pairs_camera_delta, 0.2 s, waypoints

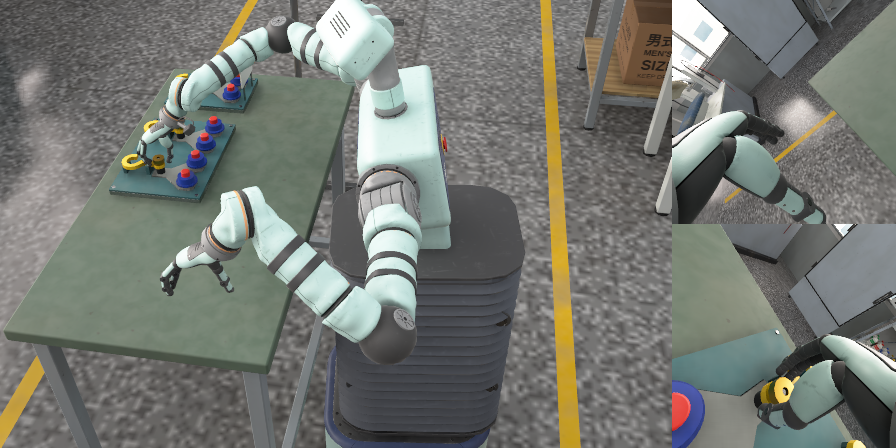R -452 -162 1950, 3 75 66, -99 12 -10, 35, tips 12 16 105, 17 63 105, 3 63 105. L -231 107 1297, 2 75 66, 100 1 -5, 81, tips 13 10 103, 18 -89 104, 3 -89 105. Base. Camera 2022, -2 -75 -66

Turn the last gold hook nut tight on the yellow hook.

R: position x=-4 y=-5 z=+4 rotation rx=+0.3 ry=+0.0 rz=+0.3 grip=-1 thumb thumb_x=+0 thumb_y=+0 thumb_z=+0 index index_x=+0 index_y=+0 index_z=+0 middle middle_x=+0 middle_y=+0 middle_z=+0 | L: position x=+0 y=+0 z=+0 rotation rx=-0.1 ry=+0.0 rz=+0.0 | base forward=+0 left=+0 turn_left=+0.0
